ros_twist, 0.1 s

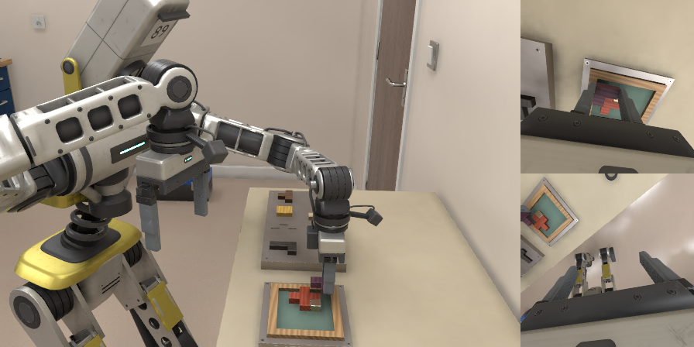R 370 -201 273, 0 0 -100, 0 -100 0, 110. L 518 73 55, 0 0 -100, 39 -92 0, 41. Base. Camera 779 -732 620, -42 83 -37, 89 46 0

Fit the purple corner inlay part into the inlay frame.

right_twist: {linear: {x: 0.000, y: 0.000, z: 0.000}, angular: {x: 0.00, y: 0.00, z: 0.00}}
right_gripper: {position: 0.110}
left_twist: {linear: {x: 0.000, y: 0.000, z: -0.007}, angular: {x: 0.00, y: 0.00, z: 0.00}}
left_gripper: {position: 0.032}
cmd_vel: {linear: {x: 0.000, y: 0.000}, angular: {z: 0.00}}
